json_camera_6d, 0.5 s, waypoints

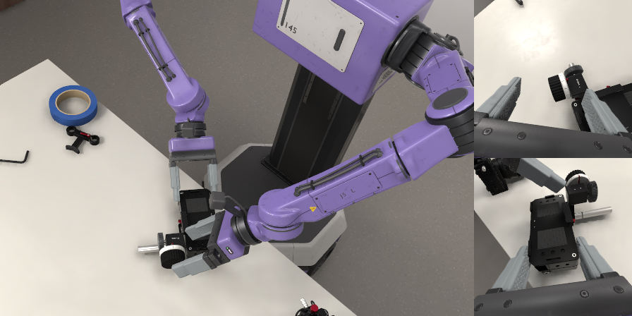R -90 78 1218, 8 100 -6, -97 6 -22, 70. L -94 177 1080, -83 37 42, 16 -55 82, 94. Camera 1840, 14 -59 -79
{"right": {"position": [-0.090, 0.078, 1.218], "rotation": [0.218, -0.073, -0.973, -0.973, 0.064, -0.223], "gripper": 0.070}, "left": {"position": [-0.094, 0.177, 1.080], "rotation": [-0.537, -0.745, -0.397, 0.163, -0.553, 0.817], "gripper": 0.094}}

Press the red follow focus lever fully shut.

{"right": {"position": [-0.091, 0.079, 1.218], "rotation": [0.216, -0.074, -0.974, -0.974, 0.060, -0.221], "gripper": 0.059}, "left": {"position": [-0.091, 0.194, 1.067], "rotation": [-0.265, -0.955, -0.135, 0.340, -0.223, 0.914], "gripper": 0.094}}
